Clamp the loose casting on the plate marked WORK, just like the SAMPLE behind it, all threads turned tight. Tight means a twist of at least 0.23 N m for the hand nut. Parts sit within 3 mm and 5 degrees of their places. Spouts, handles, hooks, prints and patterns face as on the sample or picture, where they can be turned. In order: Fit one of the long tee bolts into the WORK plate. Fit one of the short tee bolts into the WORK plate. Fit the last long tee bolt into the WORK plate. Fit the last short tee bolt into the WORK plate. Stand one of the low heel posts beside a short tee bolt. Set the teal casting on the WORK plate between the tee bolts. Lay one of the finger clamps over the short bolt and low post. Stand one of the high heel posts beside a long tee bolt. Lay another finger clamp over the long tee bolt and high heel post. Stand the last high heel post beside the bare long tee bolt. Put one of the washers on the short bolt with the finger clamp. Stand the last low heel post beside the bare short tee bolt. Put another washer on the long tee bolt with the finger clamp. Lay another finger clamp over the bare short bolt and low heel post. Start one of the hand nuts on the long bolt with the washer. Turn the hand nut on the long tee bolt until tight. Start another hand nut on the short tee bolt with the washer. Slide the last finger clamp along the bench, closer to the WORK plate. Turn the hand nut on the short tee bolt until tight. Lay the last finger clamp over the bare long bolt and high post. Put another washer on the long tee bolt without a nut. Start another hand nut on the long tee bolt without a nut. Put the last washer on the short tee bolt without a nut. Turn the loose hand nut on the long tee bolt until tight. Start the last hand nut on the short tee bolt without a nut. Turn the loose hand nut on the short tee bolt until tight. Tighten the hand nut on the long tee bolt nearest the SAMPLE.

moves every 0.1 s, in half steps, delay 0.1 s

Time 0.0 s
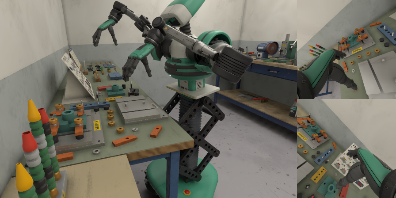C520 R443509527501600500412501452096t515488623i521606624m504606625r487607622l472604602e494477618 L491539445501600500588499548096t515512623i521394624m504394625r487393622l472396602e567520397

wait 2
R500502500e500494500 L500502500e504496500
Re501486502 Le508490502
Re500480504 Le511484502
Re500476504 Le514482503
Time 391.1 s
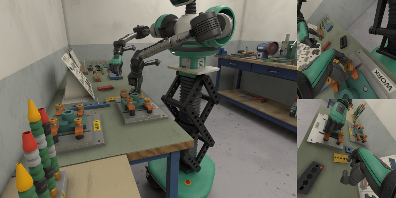C520 R456560545501600499486499401019t516523607i517571608m506544574r490540566l478539559e488492645 L489572499500600500518500402020t515472624i523436625m506438625r490457556l478458551e555492432

Lt498485496i499508498m500505498
Lt500501500i499500500m500499500
Li499499500
Lt500501500i499498500m500498500
Lt500501500i500498500m500498500
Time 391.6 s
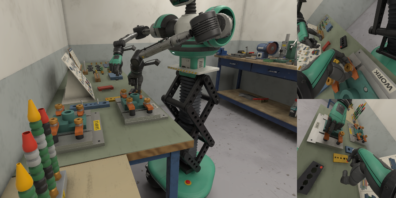C520 R456560545501600499486499401019t516523607i517571608m506544574r490540566l478539559e488492645 L489572499500600500518500402025t515475625i523434626m505436625r490457556l478458551e554492432

Lt500502500i500496500m500496500
Lt500508499i500491500m500490500r500500503l500501502
Lt500507500i500493500m501491500r500501504l501502505
Lt500504500r500502507l500501504
Lr500501504
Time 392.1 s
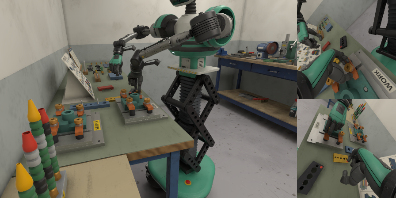C520 R456560545501600499486499401019t516523607i517571608m506544574r490540566l478539559e488492645 L489572499500600500518500402041t515482624i523425626m506426625r490458559l478460555e554492432

Lt500499500r500499503l500500502
Lr500500502
L500490500r500500502
L500474500l501500502
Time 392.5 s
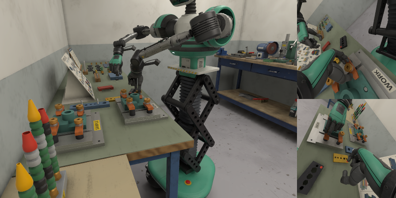C520 R456560545501600499486499401019t516523607i517571608m506544574r490540566l478539559e488492645 L489572499500600500518500402041t515481624i523425626m506425625r490459564l478460557e555491432

L497460488r500500502
L494450473t500499500i500502500m500501500r500501502l501501502e515476490
L490456452500490500500t500496500i500503500m500502500r500501501e525476486
L485472433500478500500t500499500i500501500m500501500e534484483
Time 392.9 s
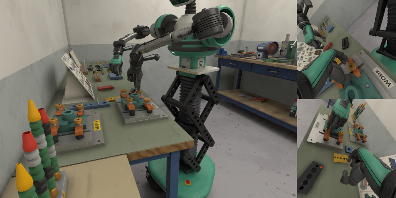C520 R456561545501600499486499401019t516523607i517571608m506544574r490540566l478539559e488493645 L488563495499600500519500402040t515481624i523426626m506426625r490459566l479461559e558487430

L483484425500468500500
L486496426501464497500
L484498427500462500500
L483500425500462500500
